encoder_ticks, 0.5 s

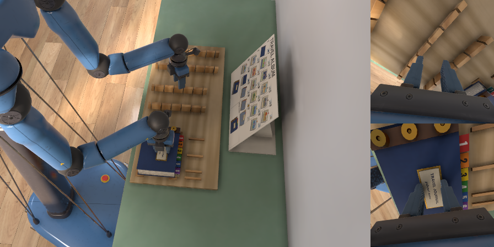R joints -26 5 98 6 -100 121, 431 -15 74, 1 13 -99, 100 -6 0, 35. L joints 11 10 99 0 -109 -164, 483 297 107, 0 0 -100, 46 -89 0, 37. Torso joints 751. Base. Camera 545 -805 1399, -2 57 -82, 100 4 0
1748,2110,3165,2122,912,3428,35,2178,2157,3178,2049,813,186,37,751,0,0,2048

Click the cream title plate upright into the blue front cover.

1748,2110,3179,2122,898,3430,50,2178,2156,3178,2049,813,186,37,751,0,0,2048
